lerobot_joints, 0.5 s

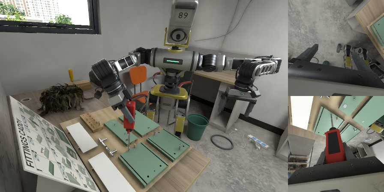R joints 78 23 -55 57 -87 98 112, 562 -110 215, -9 50 -86, -98 -20 -1, 42. L joints 129 81 -123 126 -82 91 -137, 329 330 191, 0 0 -100, 0 -100 0, 110. Torso joints 355. Base. Camera 1017 34 533, -88 -20 -43, -24 97 6
{"right_j1.pos": 78.3, "right_j2.pos": 22.6, "right_j3.pos": -55.4, "right_j4.pos": 56.7, "right_j5.pos": -86.8, "right_j6.pos": 97.8, "right_j7.pos": 111.8, "right_grip.pos": 38, "left_j1.pos": 129.2, "left_j2.pos": 80.7, "left_j3.pos": -123.3, "left_j4.pos": 125.7, "left_j5.pos": -82.0, "left_j6.pos": 91.0, "left_j7.pos": -136.6, "left_grip.pos": 100, "t1.pos": 355.0, "forward.pos": 0.0, "left.pos": 0.0, "turn_left.pos": 0.0}

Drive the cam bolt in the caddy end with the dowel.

{"right_j1.pos": 77.1, "right_j2.pos": 22.5, "right_j3.pos": -55.9, "right_j4.pos": 56.3, "right_j5.pos": -87.3, "right_j6.pos": 96.8, "right_j7.pos": 111.9, "right_grip.pos": 29, "left_j1.pos": 129.1, "left_j2.pos": 80.3, "left_j3.pos": -123.3, "left_j4.pos": 125.4, "left_j5.pos": -81.9, "left_j6.pos": 90.9, "left_j7.pos": -136.6, "left_grip.pos": 100, "t1.pos": 354.4, "forward.pos": 0.0, "left.pos": 0.0, "turn_left.pos": 0.0}
